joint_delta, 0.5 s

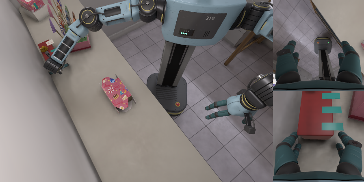R joints 60 82 -93 49 -112 74 26, 231 -794 882, -46 -45 -76, -68 73 -3, 101, tips 19 -59 131, 19 58 131, -19 59 131, -19 -59 131. L joints 106 29 -90 83 -77 99 -35, 509 114 1120, 0 0 -100, 0 -100 0, 112, tips 19 66 131, 19 -66 131, -19 -66 131, -19 66 131. Torso joints 729. Base. Camera 718 -192 1680, -43 -8 -90, -14 99 -2

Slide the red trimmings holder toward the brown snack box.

R495498499494504493498479t500511500i500489500m500488500r500511500 B500500500
